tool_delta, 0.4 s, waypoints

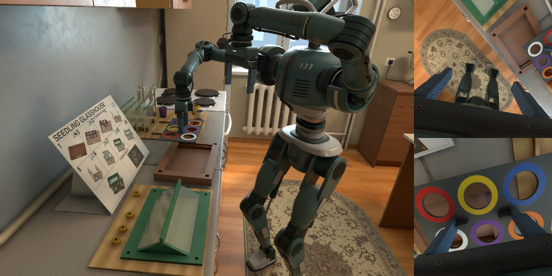R -95 468 1114, 0 100 0, 12 0 99, 96. L 107 218 873, 0 100 0, -50 0 87, 110. Base. Camera 596, 1 42 91, 100 -2 0

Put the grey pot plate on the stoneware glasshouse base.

R455413531501500502490 L500500500 B500500500
